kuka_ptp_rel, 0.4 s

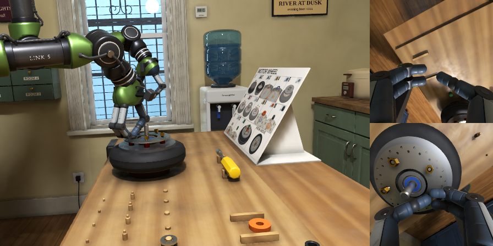R joints -27 -10 104 19 -59 150, 408 -21 107, 0 0 -100, -61 -79 0, 0, tips 0 -9 129, 12 5 129, -12 6 129. L joints 30 -5 109 34 -83 123, 445 361 169, 0 0 -100, 87 -49 0, 16, tips 0 17 129, 12 -16 131, -12 -15 131. Torso joints 837. Base. Camera 486 -800 284, 7 98 -18, 100 -8 -4

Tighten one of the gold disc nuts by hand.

R: PTP_REL {A1 4.31, A2 7.02, A3 -7.01, A4 15.14, A5 -28.02, A6 -43.51}
R: GRIP(11.3)
R: SET_thumb({thumb_x 0.0, thumb_y -4.7, thumb_z 0.1})
R: SET_index({index_x 0.0, index_y 2.5, index_z 0.5})
R: SET_middle({middle_x 0.0, middle_y 2.5, middle_z 0.7})
L: PTP_REL {A1 0.02, A2 0.11, A3 -0.17, A4 0.01, A5 0.01, A6 -0.03}
L: GRIP(16.1)
